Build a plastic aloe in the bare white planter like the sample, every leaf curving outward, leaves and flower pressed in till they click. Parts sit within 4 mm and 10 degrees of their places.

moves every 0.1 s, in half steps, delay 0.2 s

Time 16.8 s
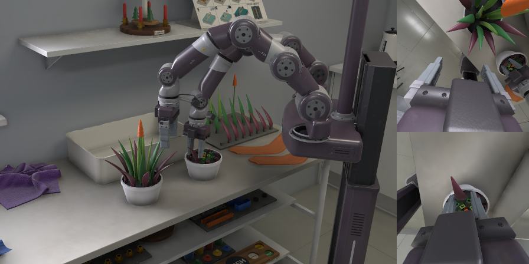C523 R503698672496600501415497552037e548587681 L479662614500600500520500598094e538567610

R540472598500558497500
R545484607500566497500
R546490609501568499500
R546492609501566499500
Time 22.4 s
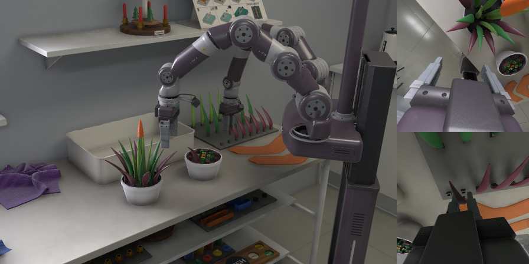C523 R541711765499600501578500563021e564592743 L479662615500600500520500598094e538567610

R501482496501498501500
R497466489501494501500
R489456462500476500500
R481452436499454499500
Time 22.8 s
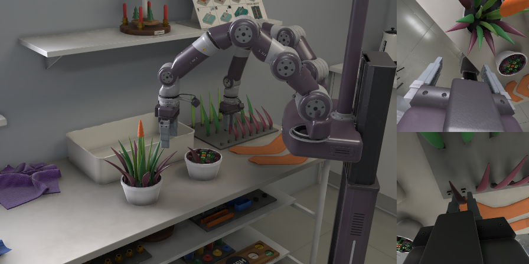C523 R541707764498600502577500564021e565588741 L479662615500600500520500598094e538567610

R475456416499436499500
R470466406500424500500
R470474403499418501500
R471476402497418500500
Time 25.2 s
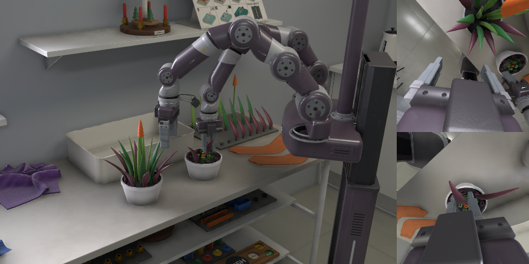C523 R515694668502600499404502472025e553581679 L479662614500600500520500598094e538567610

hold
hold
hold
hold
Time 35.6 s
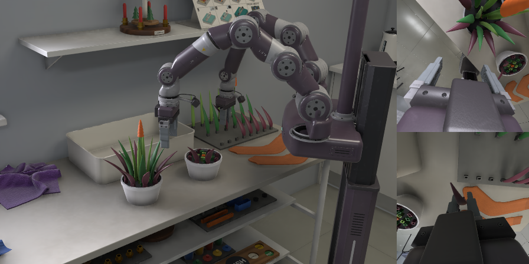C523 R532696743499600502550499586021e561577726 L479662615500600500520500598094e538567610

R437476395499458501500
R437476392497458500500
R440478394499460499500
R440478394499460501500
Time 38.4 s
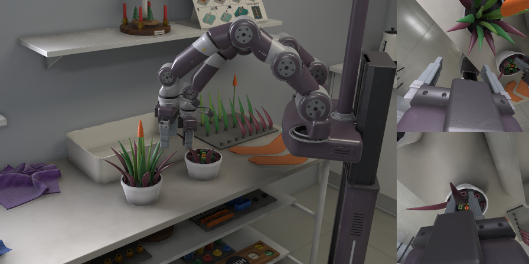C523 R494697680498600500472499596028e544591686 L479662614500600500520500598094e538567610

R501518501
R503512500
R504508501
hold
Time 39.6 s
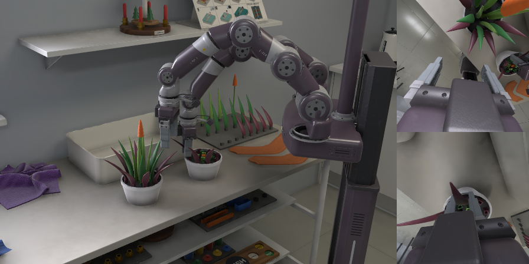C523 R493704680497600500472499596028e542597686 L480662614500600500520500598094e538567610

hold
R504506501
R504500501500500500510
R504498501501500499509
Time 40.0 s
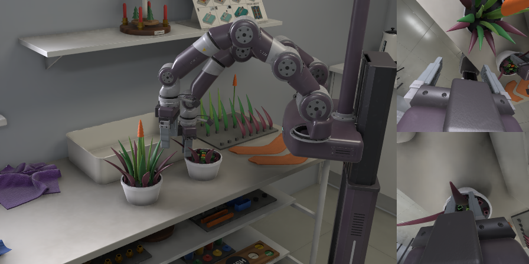C523 R493704680497600500472499596028e542597686 L480662614500600500520500598094e537567610

hold
hold
R504494501
R501482501
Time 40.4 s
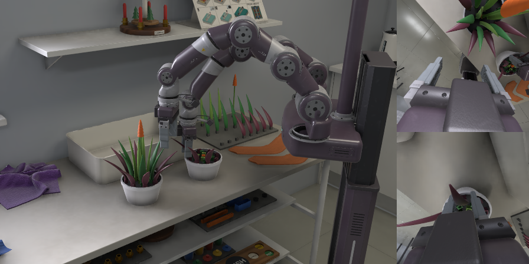C523 R494704680498600501472499596037e542596686 L479662614500600500520500598094e538567610

R504466504
R515444516499504501500
R531432532500510500500
R553440555499520499500
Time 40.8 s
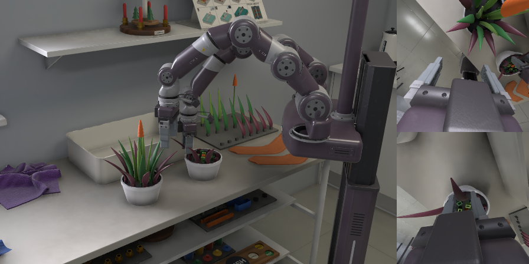C523 R495697682497600500473499596037e545590687 L479662614500600500520500598094e538567610

R572458578499530499500
R582476591500534497500
R587488595500536497500
R585496596501538499500
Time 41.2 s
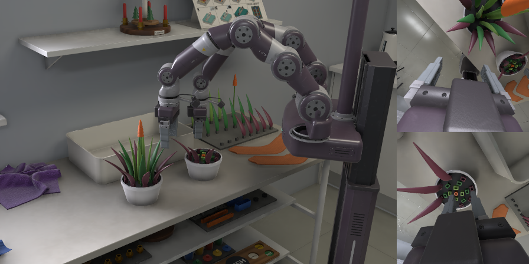C523 R509688697497600500492500600037e553576696 L480662614500600500520500598094e538567610

R582498596501538499500
R581500598500538497500
R577500602500538497500
R573502607501538499500
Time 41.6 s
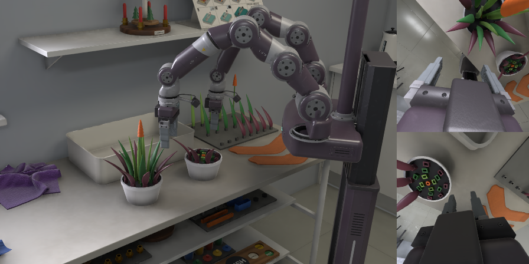C523 R524687715498600500517500599037e559571705 L479662614500600500520500598094e538567610

R570502607501538499500
R566500608503536497500
R560500611503536497500
R556502613501538499500
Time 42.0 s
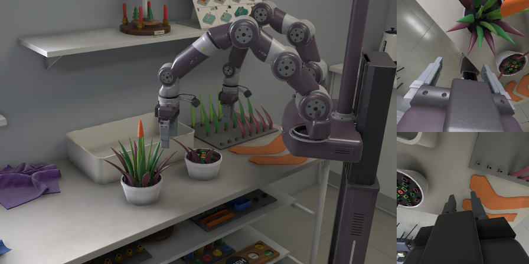C523 R541688740499600500547501588037e569569723 L479662615500600500520500598094e538567610

R555504614501538499500
R555508617501536499500
R552516612501534499500
R543528592501526499500
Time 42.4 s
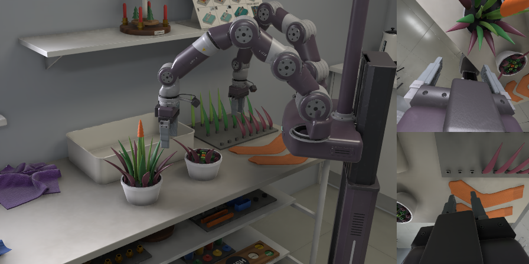C523 R553689765499600499569501572037e577572739 L479662615500600500520500598094e538567610

R533536570501516499500
R520536540
R509532514
R503520500
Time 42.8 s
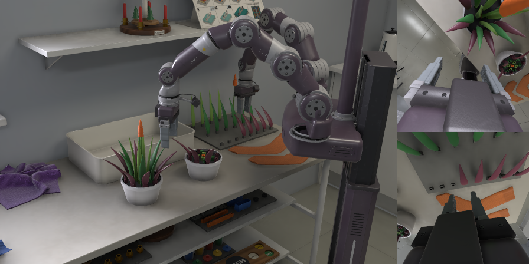C523 R560696780500600499578501563037e580580749 L480662615500600500520500598094e538567610

hold
hold
R501498499
hold
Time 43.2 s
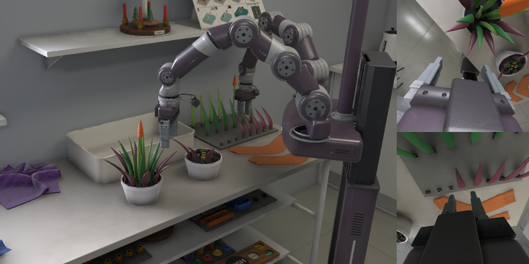C523 R560699780500600500578500563037e579582750 L479662615500600500520500598094e538567610

hold
hold
hold
hold
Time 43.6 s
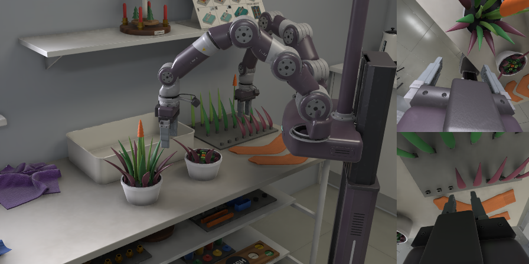C523 R560699780500600500578500563037e579582750 L479662615500600500520500598094e538567610

R501498496
hold
hold
hold
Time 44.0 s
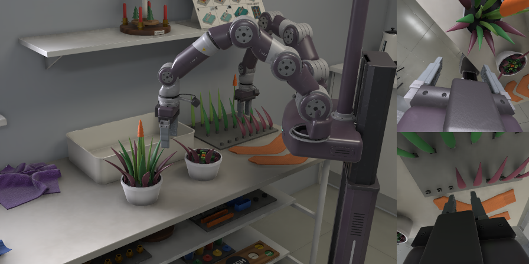C523 R560699780500600500578500563037e579582750 L479662615500600500520500598094e538567610

R501508499
R501524499
R503548497
R503566497
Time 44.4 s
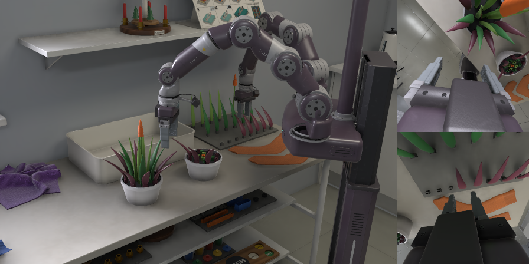C523 R560702780500600500578500563037e578584751 L480662615500600500520500598094e538567610

R503572497
R503564497
R503544497
R500524497
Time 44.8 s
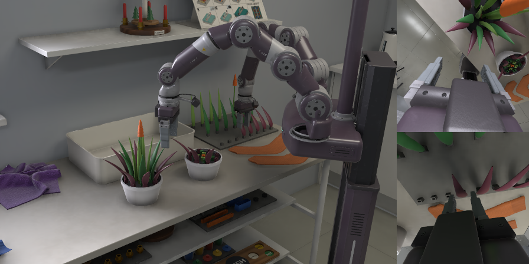C523 R560717780500600499578500563037e576597755 L479662615500600500520500598094e538567610

R500510497
hold
hold
R501496499500500500463
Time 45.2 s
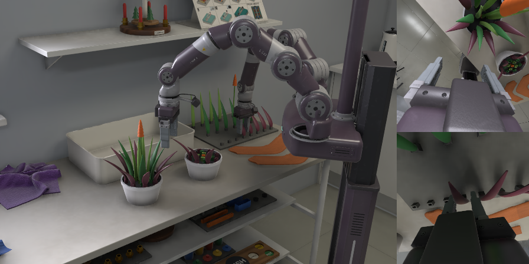C523 R560720780500600500578500563037e575600756 L480662615500600500520500598094e538567610

hold
hold
R501498499
R501496499
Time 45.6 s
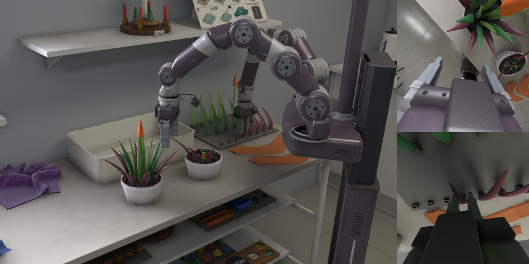C523 R560720780500600500578500563022e575600756 L480662615500600500520500598094e538567610

R501490499504500501500
R501482499
R501466499503500503500
R503454497
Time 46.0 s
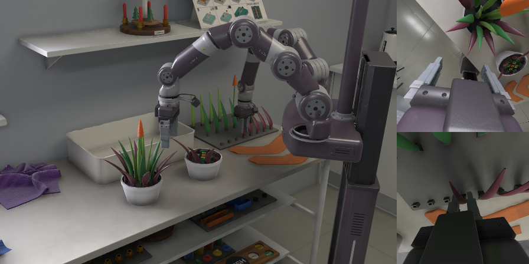C523 R560718780500600502578499563021e575598755 L479662615500600500520500598094e538567610

R503460497
R501474499
hold
hold
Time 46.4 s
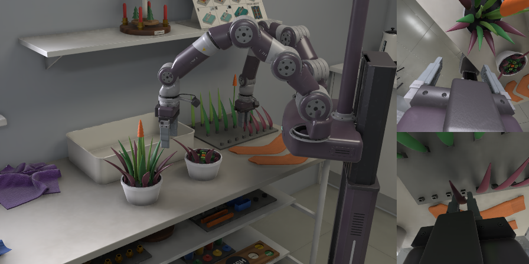C523 R560711780499600502578500563021e577592754 L480662615500600500520500598094e538567610

R501498499
hold
R503494497
R501484496500498500500
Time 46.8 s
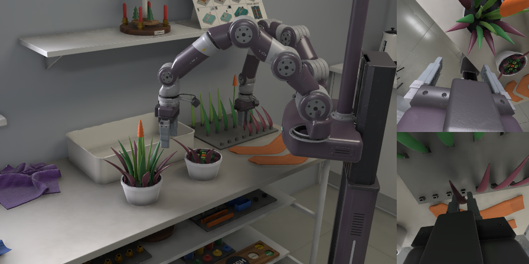C523 R560711780499600502578500563021e577591753 L479662615500600500520500598094e538567610

R497470489500494500500
R486458465500476500500
R477454440500454500500
R471460423499434499500
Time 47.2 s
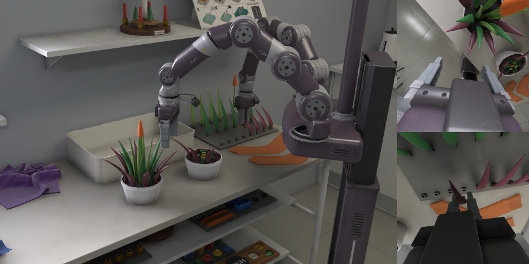C523 R559705777498600502572500569021e577586750 L480662615500600500520500598094e538567610

R469468416499422499500
R469476413497416500500
R469480413497416500500
R472482413497416500500
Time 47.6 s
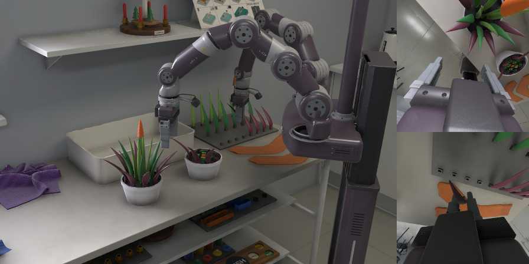C523 R552698759498600501525499597021e572578738 L479662615500600500520500598094e538567610

R473482412499414501500
R473482412499414501500
R473482412499414499500
R476484412499414499500
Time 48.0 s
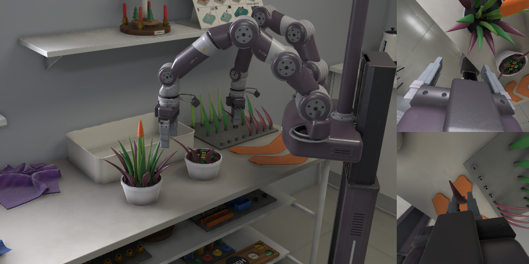C523 R545694740498600500462500592021e568573726 L479662615500600500520500598094e538567610

R476484412497414500500
R477484413497414500500
R477482416497412500500
R477482416497410500500
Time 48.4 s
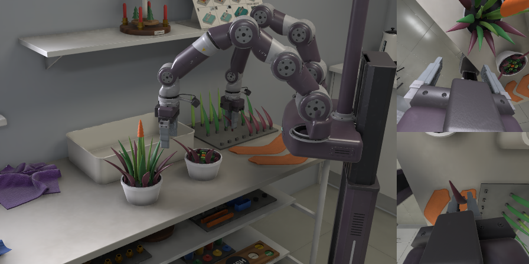C523 R540691724500600499418500558021e566571716 L479662614500600500520500598094e538567610

R477484416499412501500
R479484417499414501500
R478482419499412499500
R476484420499410499500
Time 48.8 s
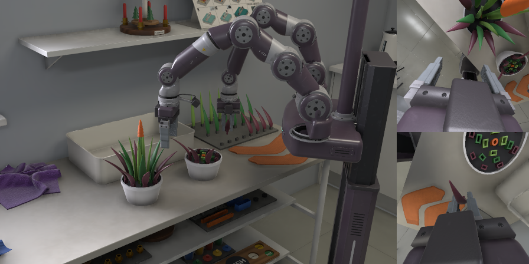C523 R535688704501600499401501487021e564568701 L479662614500600500520500598094e538567610

R476488420497412500500
R476494420497416500500
R475502422499422501500
R480518437499446501500
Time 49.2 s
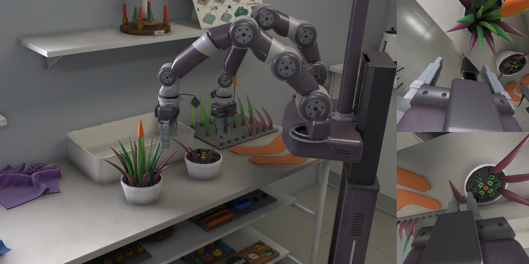C523 R529685687502600500430502429021e563569690 L479662614500600500520500598094e538567610

R484534458499472501500
R492536479499488501500
R500532494
R503518500
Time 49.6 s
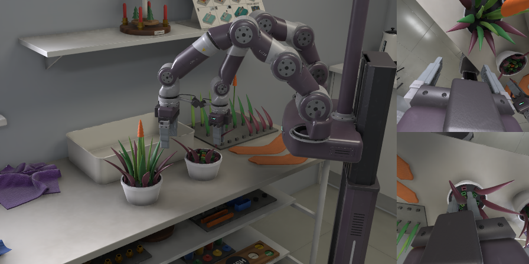C523 R525691677502600500451501413022e559574684 L479662614500600500520500598094e538567610

R501506501500500500500
R501500501
hold
hold
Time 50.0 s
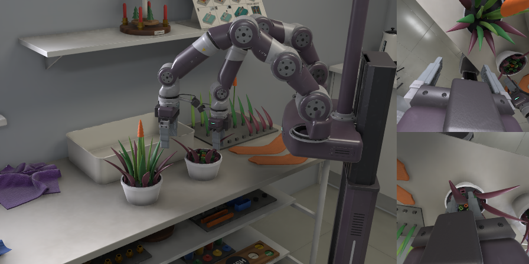C523 R525694677502600500452501412026e557576683 L479662614500600500520500598094e538567610

hold
hold
R503498503
hold
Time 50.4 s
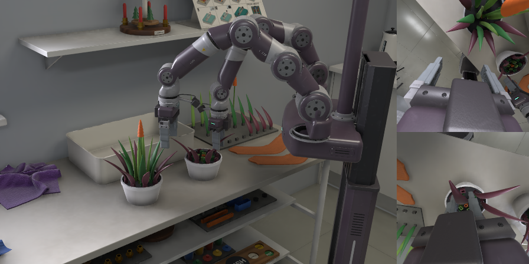C523 R525694677502600500452501412027e557576683 L479662614500600500520500598094e538567610

R503500503
hold
hold
hold
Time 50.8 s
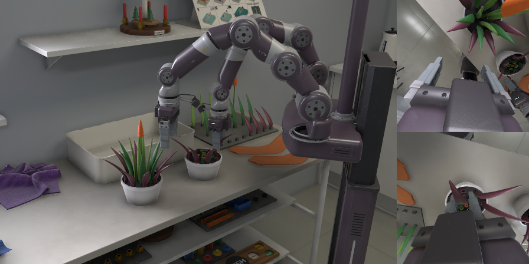C523 R525694677502600500452501412028e557576684 L479662614500600500520500598094e538567610

R504508498
R507518498499500501500
R507522498
R506524500
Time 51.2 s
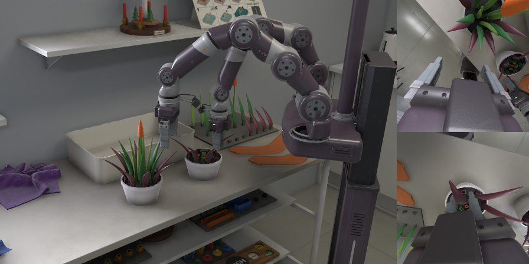C523 R526696677502600500452501412028e557578683 L479662614500600500520500598094e538567610

R503520500
R501512501
R503508500
R503508500
